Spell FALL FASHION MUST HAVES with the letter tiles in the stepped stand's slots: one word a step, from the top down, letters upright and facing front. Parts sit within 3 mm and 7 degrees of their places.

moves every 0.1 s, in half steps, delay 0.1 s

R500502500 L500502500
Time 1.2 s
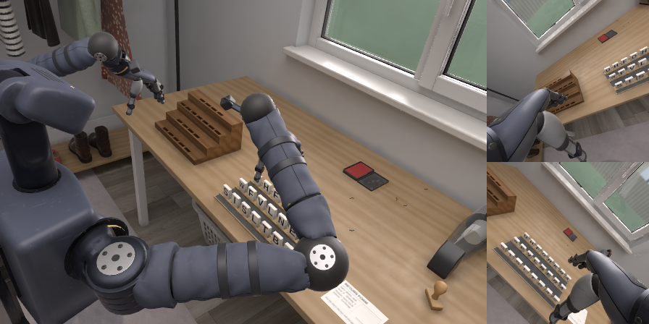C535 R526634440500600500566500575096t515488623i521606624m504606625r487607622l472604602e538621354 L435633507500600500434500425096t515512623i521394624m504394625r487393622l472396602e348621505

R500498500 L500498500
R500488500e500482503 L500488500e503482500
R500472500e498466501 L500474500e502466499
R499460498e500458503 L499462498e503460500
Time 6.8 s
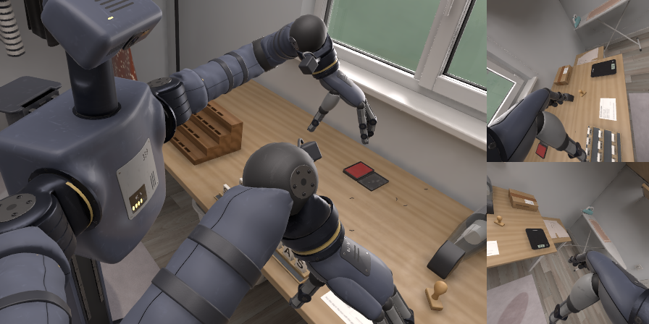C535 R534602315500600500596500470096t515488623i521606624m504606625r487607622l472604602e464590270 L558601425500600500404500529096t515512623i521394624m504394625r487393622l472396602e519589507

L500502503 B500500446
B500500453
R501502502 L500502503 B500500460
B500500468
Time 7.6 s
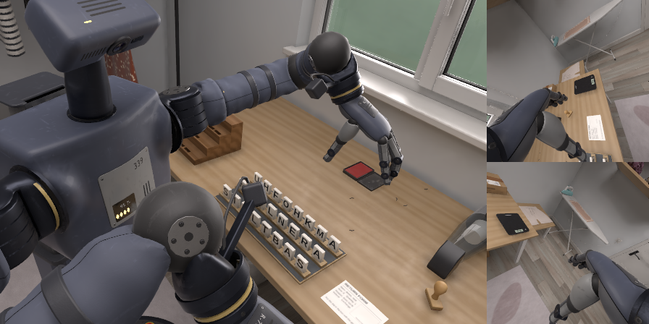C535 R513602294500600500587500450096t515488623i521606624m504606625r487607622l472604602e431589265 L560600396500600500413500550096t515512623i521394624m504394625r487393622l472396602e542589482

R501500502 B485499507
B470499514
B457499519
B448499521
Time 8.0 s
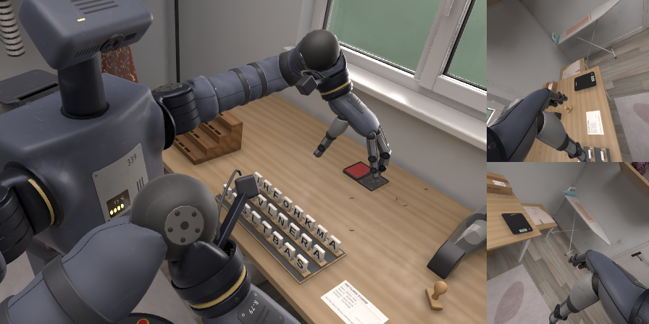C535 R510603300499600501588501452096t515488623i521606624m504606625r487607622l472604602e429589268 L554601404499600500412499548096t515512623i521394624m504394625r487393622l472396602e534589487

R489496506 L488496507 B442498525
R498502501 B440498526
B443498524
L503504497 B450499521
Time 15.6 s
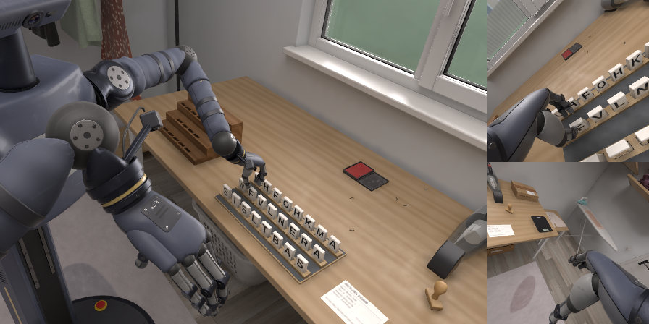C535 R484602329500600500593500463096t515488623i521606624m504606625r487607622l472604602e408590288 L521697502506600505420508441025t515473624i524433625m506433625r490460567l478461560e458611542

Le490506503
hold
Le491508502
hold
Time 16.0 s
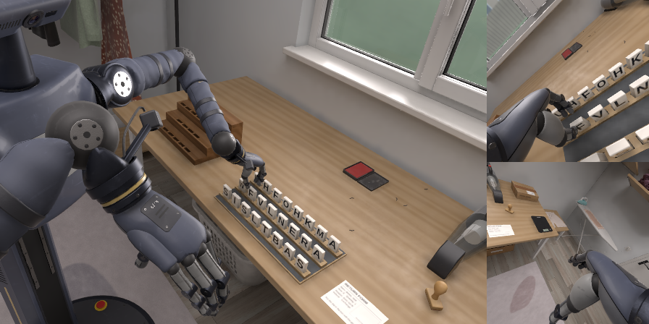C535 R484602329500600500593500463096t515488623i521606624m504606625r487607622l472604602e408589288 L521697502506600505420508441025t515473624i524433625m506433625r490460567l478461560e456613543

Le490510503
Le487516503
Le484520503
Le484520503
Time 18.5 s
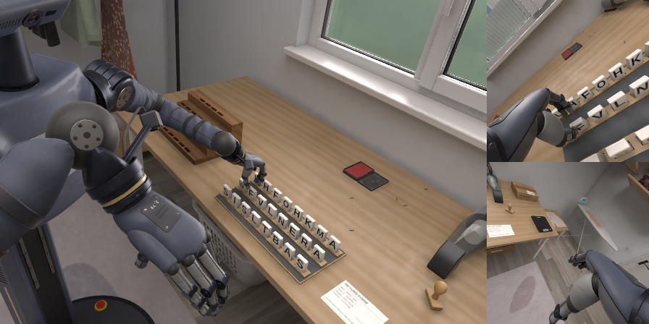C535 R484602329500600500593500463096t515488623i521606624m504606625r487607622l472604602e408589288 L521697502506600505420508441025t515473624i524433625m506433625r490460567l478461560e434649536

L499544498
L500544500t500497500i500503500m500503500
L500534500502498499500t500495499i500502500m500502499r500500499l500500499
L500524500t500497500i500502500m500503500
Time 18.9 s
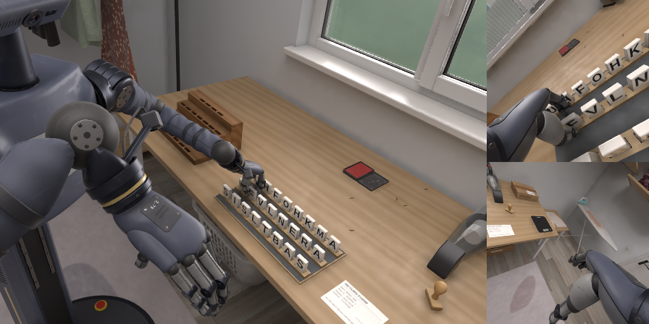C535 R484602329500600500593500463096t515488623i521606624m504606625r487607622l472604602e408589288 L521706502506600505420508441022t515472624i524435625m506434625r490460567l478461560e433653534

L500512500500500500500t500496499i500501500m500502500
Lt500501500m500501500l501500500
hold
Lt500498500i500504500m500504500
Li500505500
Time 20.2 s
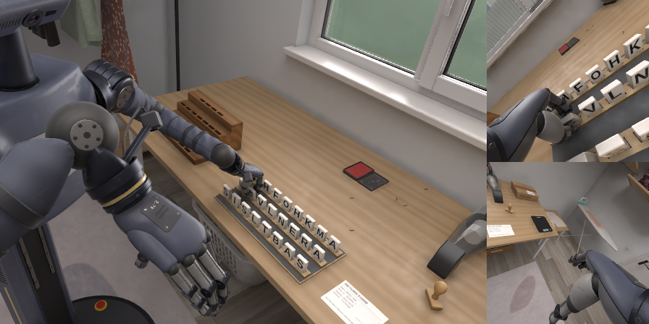C535 R484602329500600500593500463096t515488623i521606624m504606625r487607622l472604602e408589288 L521708502506600505420508440009t515467624i524443625m506443625r490460565l479460559e433654533

L500494500t501487496i498507498m500507497r500500497
L500490500r500500497l501500498
L500486500m499507497r500500497l501499498
L500480500i499507497r500500497l500499498
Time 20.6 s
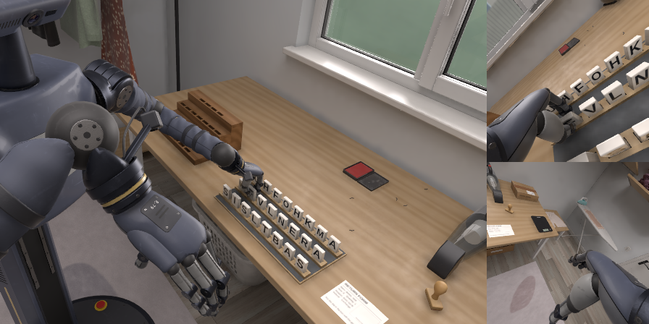C535 R484602329500600500593500463096t515488623i521606624m504606625r487607622l472604602e408589288 L521706502506600505420508440007t515465624i523443626m507443625r490460561l479460556e433654533

L500472500e507482512
L500458500r500499497l500500498e511476517
L500444503e509472518
L498432520l500499498
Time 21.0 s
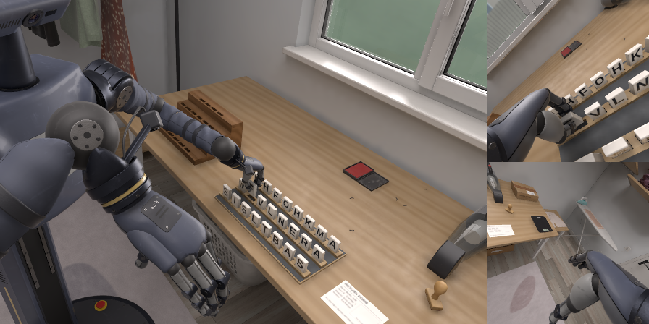C535 R484602329500600500593500463096t515488623i521606624m504606625r487607622l472604602e408589288 L521699502507600505420508440007t515465624i524443625m506443625r491460558l479459553e434651535

L494428538r499499499
L492438563
L488452584
L487460595r500498499
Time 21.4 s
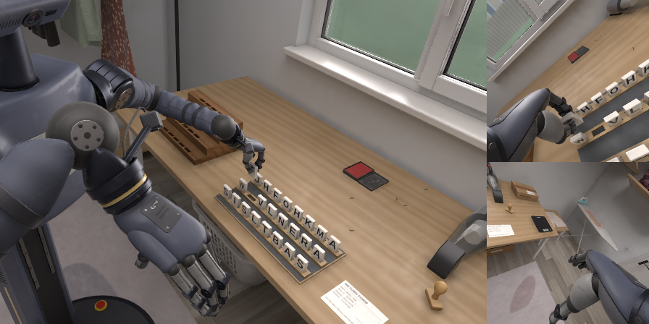C535 R484602329500600500593500463096t515488623i521606624m504606625r487607622l472604602e408589288 L520685510506600505420508440007t515465624i524443625m506443625r490459557l478458551e431643540

L486464598
L486466598503500500500
L485468599503500503500e464488506
L485468599504500505500e472484507
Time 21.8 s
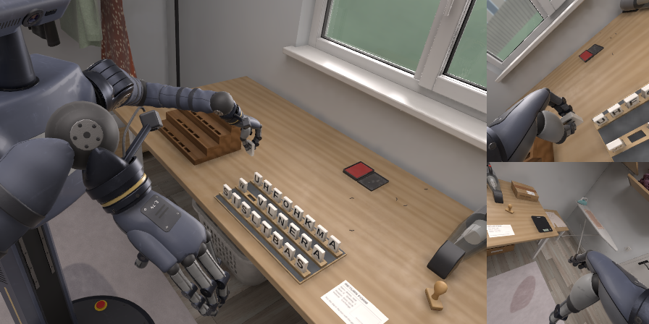C535 R484602329500600500593500463096t515488623i521606624m504606625r487607622l472604602e408589288 L517676531506600505420508441007t515465624i524443625m506443625r490457556l478458551e419641542

L483468598e478486505
L478472597505498503500e477488503
L469476596505498506500e477494500
L460482594505500506500e480514491
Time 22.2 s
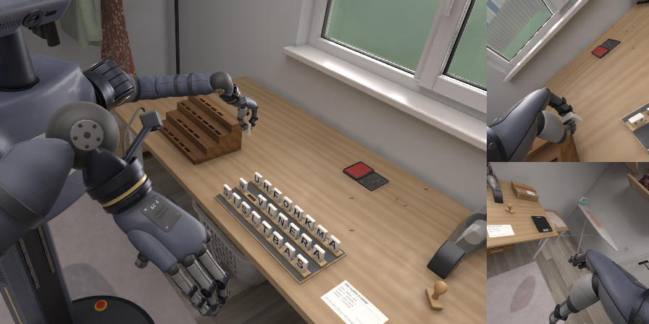C535 R484602329500600500593500463096t515488623i521606624m504606625r487607622l472604602e408589288 L513669552503600507420507441007t515465624i524443625m506443625r490457556l478458551e413639543

L453488592505500506500e478518489
L449494590505500506500e472504494
L445496588507500505500e478506492
L439500584507498505500e483516488
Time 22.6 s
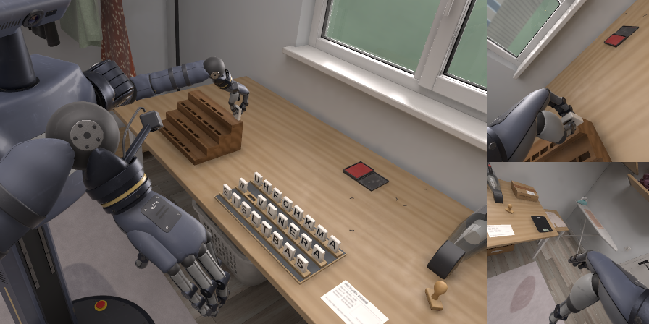C535 R484602329500600500593500463096t515488623i521606624m504606625r487607622l472604602e408589288 L504665573499599510419505441007t515465624i524443625m506443625r490457556l478458551e408641542

L437502584505498506500e483508491
L437502584505500506500e482492499
L437502584504500505500e483490501
L437502584504500505500e497504497
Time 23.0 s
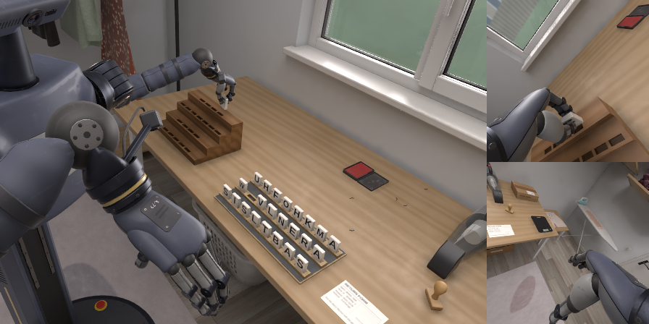C535 R484602329500600500593500463096t515488623i521606624m504606625r487607622l472604602e408589288 L490665592494599514420504441007t515465624i524443625m506443625r490457556l478458551e403642540

L438502583504500505500e504504499
L438504583e499490506
L439502580504500502500
L447506568
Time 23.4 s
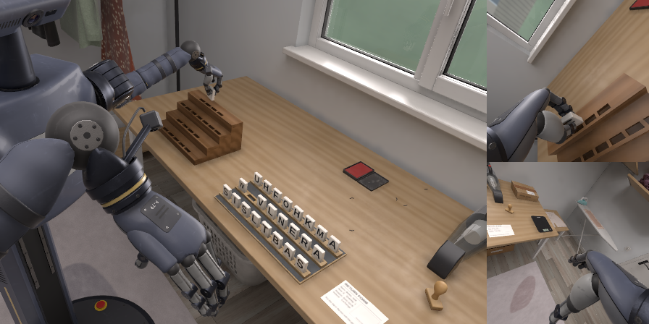C535 R484602329500600500593500463096t515488623i521606624m504606625r487607622l472604602e408589288 L477665610492598515419502441007t515465624i524443625m506443625r490457556l478458551e403642540

L460512552
L473518534501498502500
L487520518
L495518507
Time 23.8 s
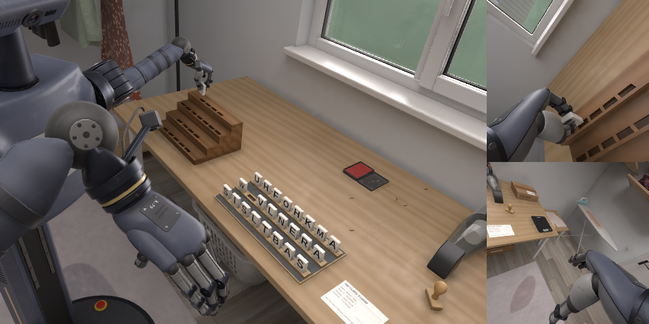C535 R484602329500600500593500463096t515488623i521606624m504606625r487607622l472604602e408589288 L467667622491598516420502441007t515465624i524443625m506443625r490457556l478458551e403640541

L498516501
hold
hold
hold
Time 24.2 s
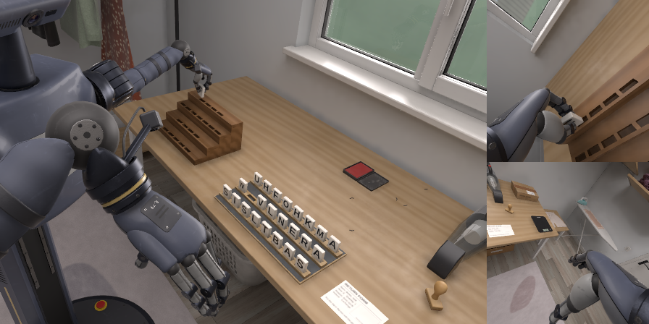C535 R484602329500600500593500463096t515488623i521606624m504606625r487607622l472604602e408589288 L467670623491598517420502440007t515465624i524443625m506443625r490457556l478458551e403640541

hold
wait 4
L505514503498500501500
L508526507
L508524507498498501500
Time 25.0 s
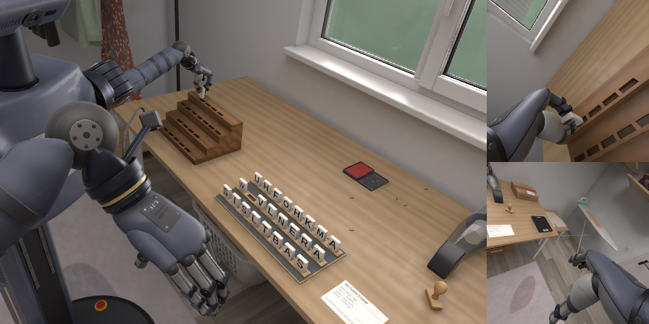C535 R484602329500600500593500463096t515488623i521606624m504606625r487607622l472604602e408589288 L467672623490598516420502440007t515465624i524443625m506443625r490457556l478458551e404640541

L505518503
L504514502
L501512502
L503508500
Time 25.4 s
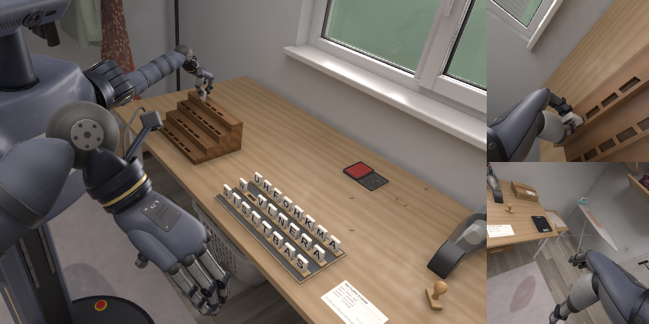C535 R484602329500600500593500463096t515488623i521606624m504606625r487607622l472604602e408589288 L468676624489598515420501440007t515465624i524443625m506443625r490457556l478458551e406641541

L502508499
L500510500497500497500
L497512503492500493500
L492512506486500488500
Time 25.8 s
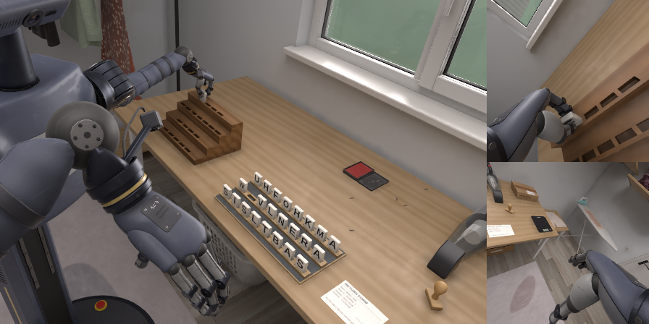C535 R484602329500600500593500463096t515488623i521606624m504606625r487607622l472604602e408589288 L469677624491599514420501440007t515465624i524443625m506443625r490457556l478458551e406642541

L492514509482500487500
L495514507483500488500
L497512505488500492500
L497508503493500495500
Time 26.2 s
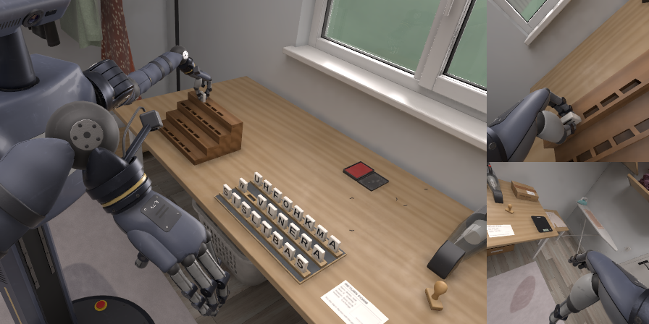C535 R484602329500600500593500463096t515488623i521606624m504606625r487607622l472604602e408589288 L468680625500600502420501439007t515465624i524443625m506443625r490457556l478458551e410640542

hold
hold
hold
Lt501493498i499503499m500503499
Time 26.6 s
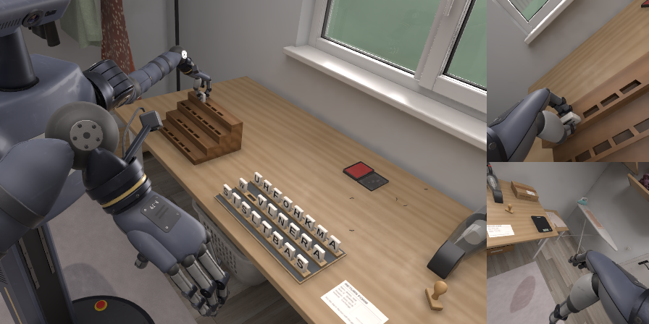C535 R484602329500600500593500463096t515488623i521606624m504606625r487607622l472604602e408589288 L468680625501600500420501440007t515465624i524443625m506443625r490457556l478458551e411640542

L500504500t500499500i500500501m500501500
Lt500502500i500499500m500498500
Lt500503500i500498500m500497500
Lt500503500i500496499m500496500
hold
Lt500501500i500496500m500497500r500501502l500501502
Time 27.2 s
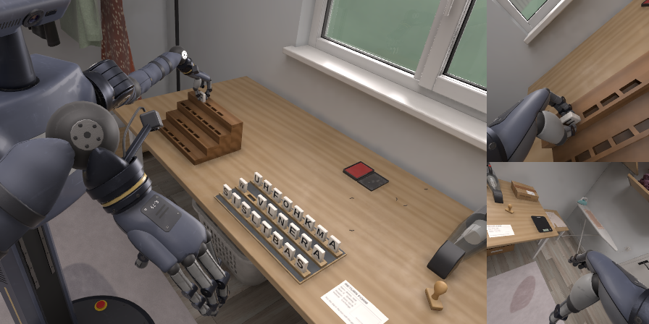C535 R484602329500600500593500463096t515488623i521606624m504606625r487607622l472604602e408589288 L467680625501600500420501440015t515469624i524440625m506439625r490457556l478458551e411640542

Lr500502506l500501503
L500492500t500502500i500497500m500497500r500501504l501503504
L500478500r500503504l501501505
L503460497i500498500m500498500r500502504
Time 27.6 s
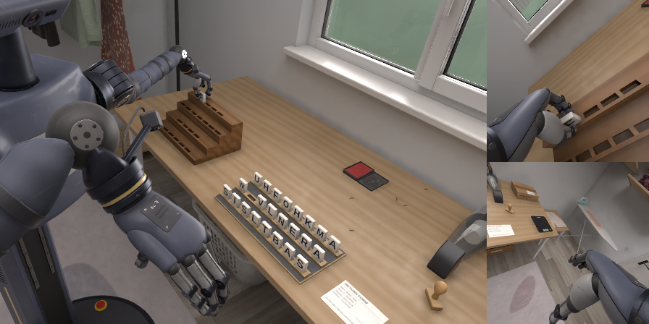C535 R484602329500600500593500463096t515488623i521606624m504606625r487607622l472604602e408589288 L467679625501600500420501439019t515470624i524436625m506436625r490459560l479461555e411640542

L505444493t500501500l500500503
L514444476
L529460453r500500502l500500501
L543478432500500500500t500502500i500499500m500499500r500499501l500500501
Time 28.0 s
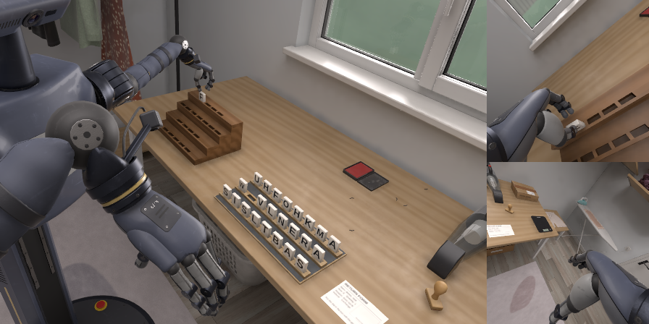C535 R484602329500600500593500463096t515488623i521606624m504606625r487607622l472604602e408589288 L470668621501600500420501439022t515471624i524435625m506435625r490461564l479461559e409637543

L555492418r500499501
L560502411i500499500m500499500r500499501
L558504410
L558502410e494516489
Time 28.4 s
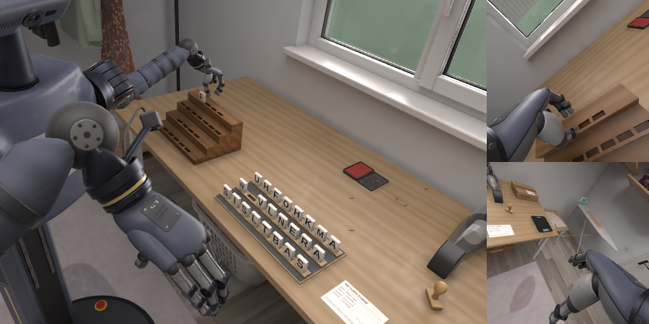C535 R484602329500600500593500463096t515488623i521606624m504606625r487607622l472604602e408589288 L481666604501600501420501439025t515473624i524434625m506434625r490460566l478461559e405643540

L558502410500502497500e499512493
L558502410
L560502408
L560502408
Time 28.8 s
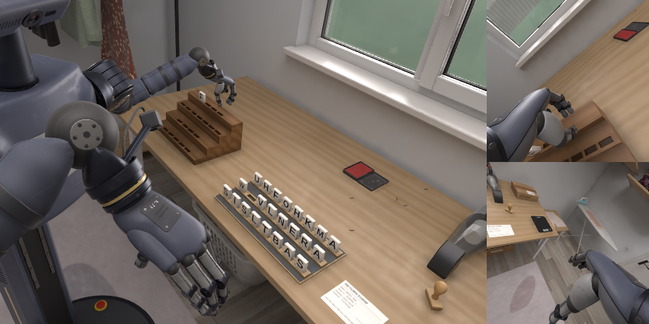C535 R484602329500600500593500463096t515488623i521606624m504606625r487607622l472604602e408589288 L494666584502600502420503440025t515473624i524434625m506433625r490460566l478461559e405647537

L557504408500500500500
L554506408502500499500
L552508405
L548512403
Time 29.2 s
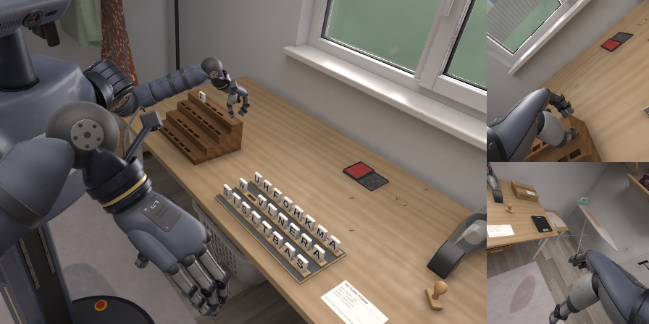C535 R484602329500600500593500463096t515488623i521606624m504606625r487607622l472604602e408589288 L506666564502600503420504440025t515473624i524434625m506433625r490460566l478461559e410649537

L542516402499500498500e528500503
L539518402500500497500e531498503
L535520400
L534522398
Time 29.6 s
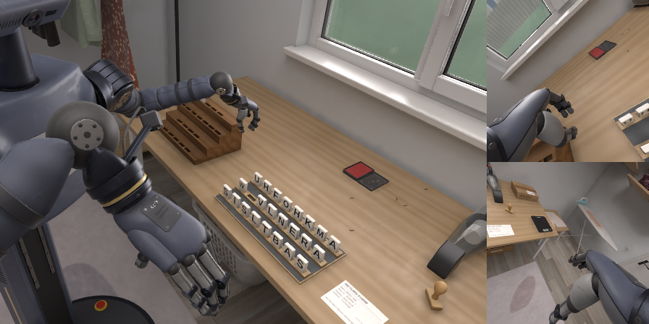C535 R484602329500600500593500463096t515488623i521606624m504606625r487607622l472604602e408589288 L515669542504600503420505440025t515473624i524434625m506433625r490460566l478461559e417650537

L532522400500502497500
L532524400
L531524398e564494497
L531524398500500500500
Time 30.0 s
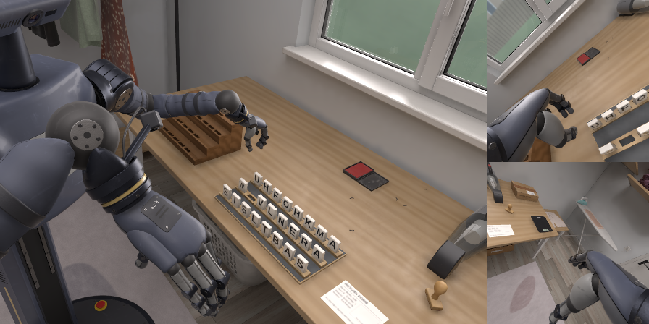C535 R484602329500600500593500463096t515488623i521606624m504606625r487607622l472604602e408589288 L522674520505600504420506440025t515473624i524434625m506433625r490460566l478461559e427651536

L532524400
L532524400
L531524398502502499500
L530524399
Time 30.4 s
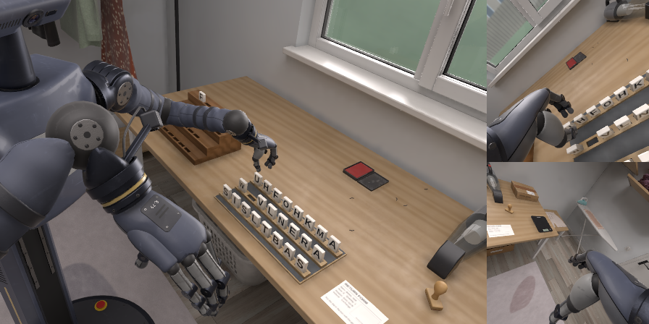C535 R484602329500600500593500463096t515488623i521606624m504606625r487607622l472604602e408589288 L529679498505600504420507440025t515473624i524434625m506433625r490460566l478461559e443652532

L530524399499500498500
L531524398499500498500
L533524397
L533524397
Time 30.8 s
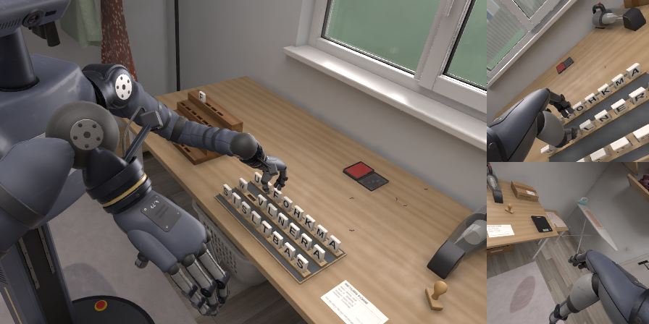C535 R484602329500600500593500463096t515488623i521606624m504606625r487607622l472604602e408589288 L535683476506600505420508440025t515473624i524434625m506433625r490460566l478461559e456660517

L531524398
L530524399
L530524399
L529526408
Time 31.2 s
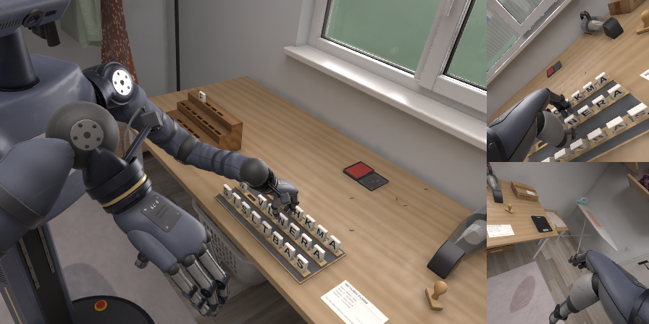C535 R484602329500600500593500463096t515488623i521606624m504606625r487607622l472604602e408589288 L542688454506600505420508440025t515473624i524434625m506433625r490460566l478461559e466666497

L524528424
L516530449e516498459
L507528471
L504524489
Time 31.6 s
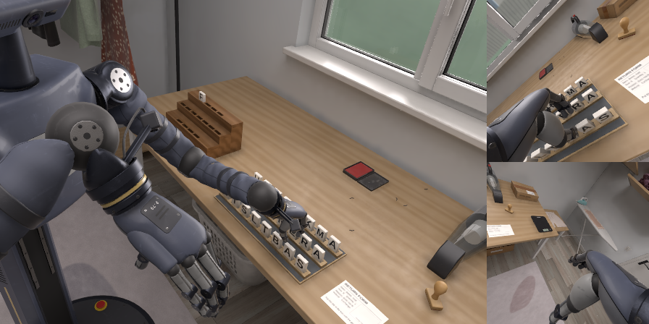C535 R484602329500600500593500463096t515488623i521606624m504606625r487607622l472604602e408589288 L547694440506600505420508440025t515473624i524434625m506433625r490460566l478461559e471667483

L502520496
L500512500
hold
hold
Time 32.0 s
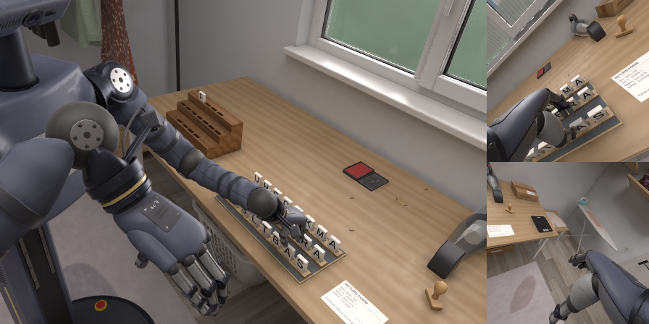C535 R484602329500600500593500463096t515488623i521606624m504606625r487607622l472604602e408589288 L547697439506600505420508441025t515473624i524434625m506433625r490460566l478461559e471667481

L500502500
hold
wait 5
L500518500
L499534498
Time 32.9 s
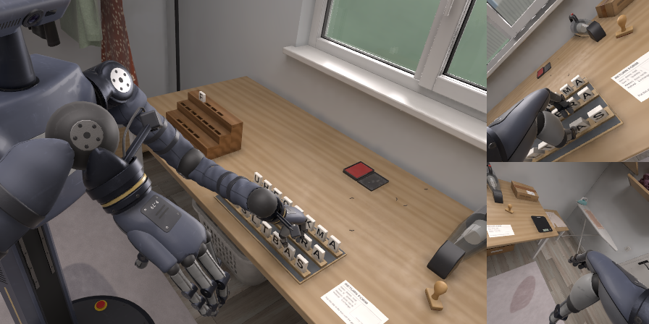C535 R484602329500600500593500463096t515488623i521606624m504606625r487607622l472604602e408589288 L547697439506600505420508441025t515473624i524434625m506433625r490460566l478461559e471667481

L499544498
L500542500t500497500i500503500m500503500
L498534501t501497500i500501500m500502500
L499524498t500498500i500502500m500502500
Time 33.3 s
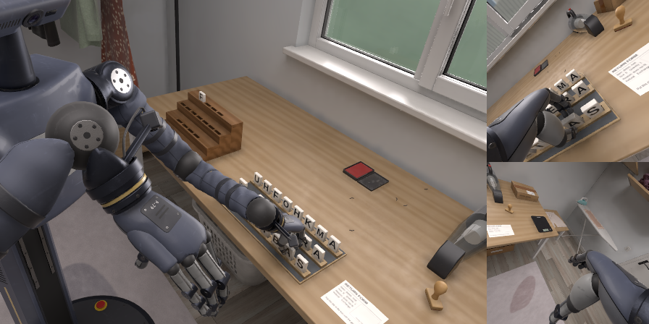C535 R484602329500600500593500463096t515488623i521606624m504606625r487607622l472604602e408589288 L547705439506600505420508441022t515472624i524435625m506435625r490460566l478461559e469669481

Lt500497500i500502500m500502500
Lt501492498i499504499m500504498r500500498l501500498
L500502500t500499500i500501500m500501500r499500500l501500500
Lt500496499i500502499m500503499r500500499l500500499
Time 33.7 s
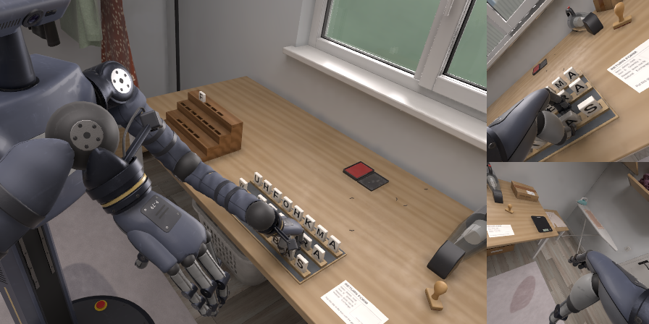C535 R484602329500600500593500463096t515488623i521606624m504606625r487607622l472604602e408589288 L547707438506600505420508441013t516466623i523438625m506438624r490460565l479461559e468669480

Lt499500501i501503500m500503501r500500501l500500501
Li500503501
Lt500499501m500503501
Lt500497500i500504500m500505500
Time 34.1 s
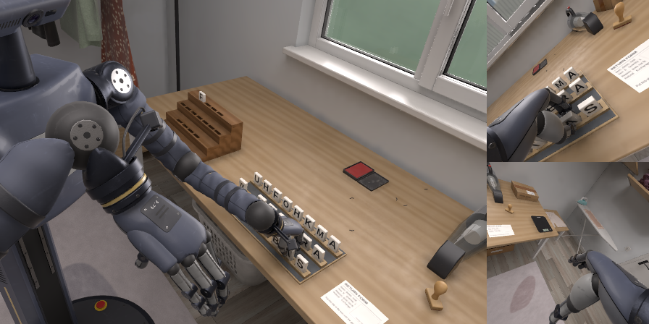C535 R484602329500600500593500463096t515488623i521606624m504606625r487607622l472604602e408589288 L547707438506600505420508441011t515466624i524440626m506440625r490460566l479461559e468669481

Lt500501500i500506500m501500500
Lt500499500i500502500m500501500
Lt501493498i499502499m500503498r500500499l500500499
Lt501486496i499504497m499506497r500500497l500500497
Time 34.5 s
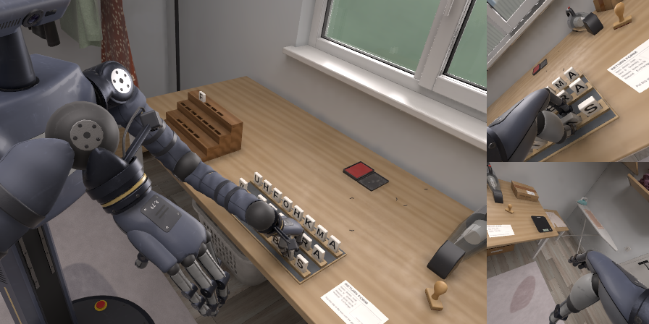C535 R484602329500600500593500463096t515488623i521606624m504606625r487607622l472604602e408589288 L547707438506600505420508441010t515467625i524442626m506442626r490460566l479461559e468669481

Lt502484495i499506497m499507497l501500497
L500500500i499507497r500500497
L500494500r500500497l501499498
L500490500m500507497l501500498
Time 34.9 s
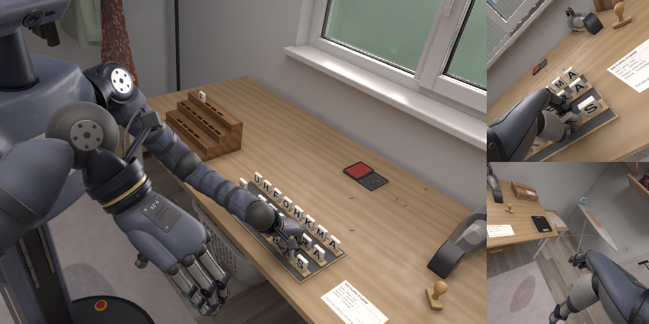C535 R484602329500600500593500463096t515488623i521606624m504606625r487607622l472604602e408589288 L547707438506600505420508441007t515465624i524442625m506442625r490460562l479461556e468669481

L500488500r500500497l500500498
L500484500t501486495r500500497l500500498
L501478502
L501464502r500499498l500499498
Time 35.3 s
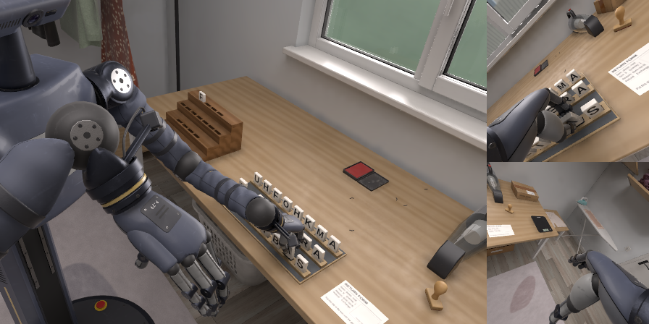C535 R484602329500600500593500463096t515488623i521606624m504606625r487607622l472604602e408589288 L547704438506600505420508441007t515465624i524442625m506442625r490460559l479460554e469669481

L500448500e519484505
L496438511
L491434530r499499499l500499499
L485442555
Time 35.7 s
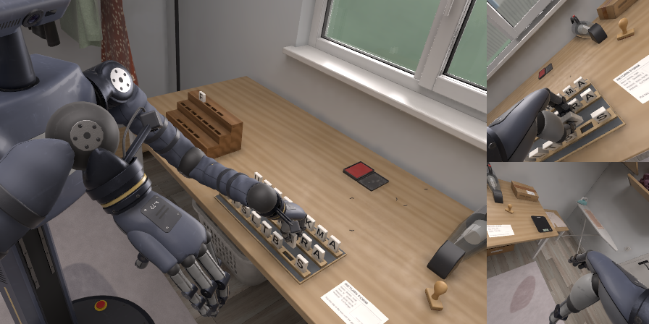C535 R484602329500600500593500463096t515488623i521606624m504606625r487607622l472604602e408589288 L546692440507600505420508441007t515465624i524442625m506442625r490459558l479459552e471667482

L478460582
L472474599i498507498r500499499
L468480605e467484593
L471482605e463476594
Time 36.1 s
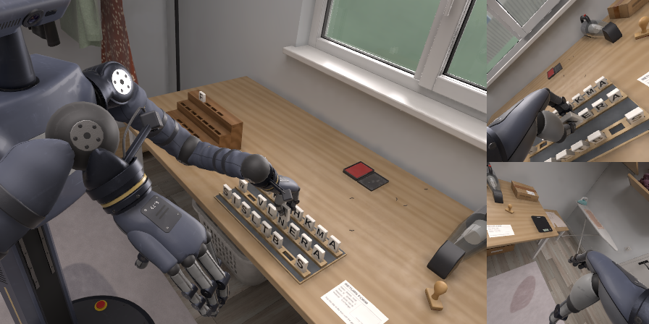C535 R484602329500600500593500463096t515488623i521606624m504606625r487607622l472604602e408589288 L541683458507600505420508441007t515464624i524442625m506442625r490458557l478459551e468665496

L471484605
L470484603501500502500
L470486603503500503500
L471486605
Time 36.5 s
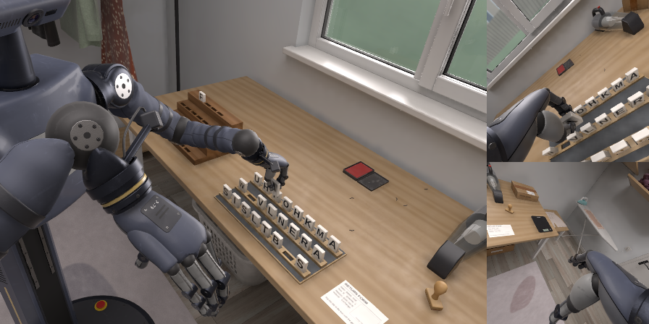C535 R484602329500600500593500463096t515488623i521606624m504606625r487607622l472604602e408589288 L535679481506600505420508441007t515464624i523442625m506442625r490458556l478459551e458660516

L471484605503500503500
L470482603504500502500
L470482603505498503500
L472484602504498505500
